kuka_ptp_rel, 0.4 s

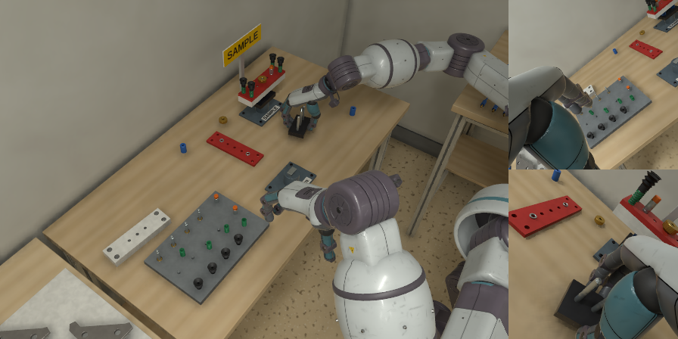R joints 121 28 -82 100 60 -72 50, 808 67 38, -1 0 -100, 91 41 -1, 48, tips 22 24 153, 34 92 154, 9 92 154. L joints -38 76 126 119 103 -102 18, 399 561 344, 0 0 -100, -100 0 0, 119, tips 21 14 152, 30 -130 154, 6 -130 154. Torso joints 284. Camera 91 997 1123, 47 -47 -75, -71 -71 0

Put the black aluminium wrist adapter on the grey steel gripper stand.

R: PTP_REL {A1 2.49, A2 -6.01, A3 0.39, A4 2.68, A5 -1.86, A6 -7.95, A7 11.92}
R: GRIP(33.5)
L: PTP_REL {A1 -0.02, A2 0.06, A3 0.02, A4 0.06, A5 -0.02, A6 -0.02, A7 0.09}
